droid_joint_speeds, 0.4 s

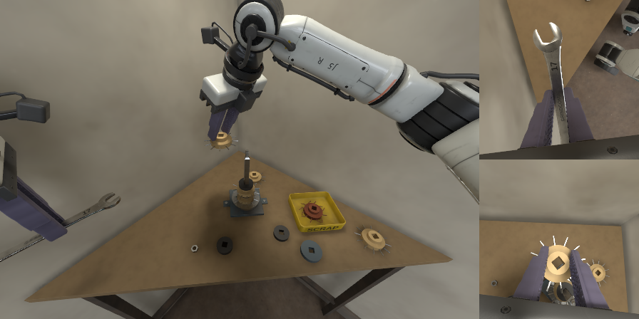R joints 97 21 -72 88 -99 87 31, 559 -13 271, 37 27 -89, 58 -81 0, 33. L joints 138 64 -120 120 114 -93 -1, 359 290 221, 0 0 -100, -80 -60 0, 17. Torso joints 328. Base. Camera 155 -12 507, 76 -11 -64, -14 -99 0

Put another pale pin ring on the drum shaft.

[-0.10, 0.51, 0.13, 0.45, 0.17, 0.03, -0.25, 1.00, 0.00, 0.00, 0.00, 0.00, 0.00, 0.00, 0.00, 1.00, 0.000, 0.000, 0.000, 0.000]
